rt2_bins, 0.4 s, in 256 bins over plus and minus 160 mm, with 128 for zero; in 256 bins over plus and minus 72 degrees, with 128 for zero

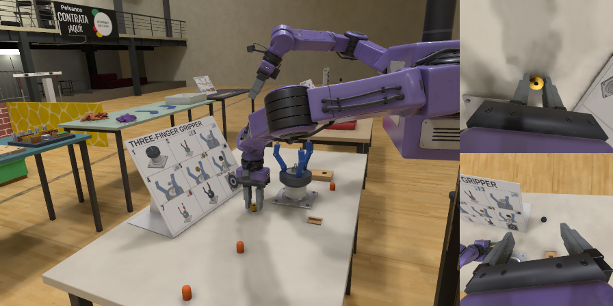R 560 -246 1124, 50 0 -87, 9 -99 6, 94. L 503 32 803, 0 0 -100, 99 -16 0, 28. Base. Camera 273 900 1242, 31 -91 -28, -95 -31 -5

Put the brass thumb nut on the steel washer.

0 128 128 128 128 128 128 0 128 128 147 128 128 128 254 128 128 128
